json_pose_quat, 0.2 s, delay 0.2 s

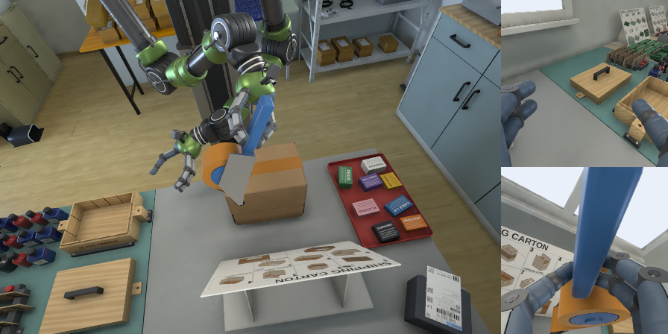R 496 229 1244, 94 -4 -33, 17 -78 60, 16, tips 0 -18 145, 12 17 146, -12 13 145. L 450 -50 1026, 86 -44 -26, -48 -87 -11, 104, tips 0 61 145, 12 -60 146, -12 -60 147. Base. Camera 842 306 1611, -59 -15 -79, -11 99 -11
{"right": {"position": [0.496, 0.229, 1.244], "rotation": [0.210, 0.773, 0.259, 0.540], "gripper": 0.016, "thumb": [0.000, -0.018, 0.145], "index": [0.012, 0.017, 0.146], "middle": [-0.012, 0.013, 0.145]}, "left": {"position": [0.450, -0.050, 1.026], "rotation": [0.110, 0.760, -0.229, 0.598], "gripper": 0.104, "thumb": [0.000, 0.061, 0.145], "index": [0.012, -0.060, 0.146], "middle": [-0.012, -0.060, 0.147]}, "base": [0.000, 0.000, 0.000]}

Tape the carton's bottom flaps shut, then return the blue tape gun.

{"right": {"position": [0.492, 0.236, 1.245], "rotation": [0.215, 0.770, 0.261, 0.541], "gripper": 0.001, "thumb": [0.000, 0.011, 0.130], "index": [0.012, -0.014, 0.129], "middle": [-0.012, -0.007, 0.136]}, "left": {"position": [0.446, -0.044, 1.028], "rotation": [0.112, 0.759, -0.228, 0.599], "thumb": [0.000, 0.062, 0.145], "middle": [-0.012, -0.059, 0.147]}, "base": [0.001, 0.000, 0.000]}
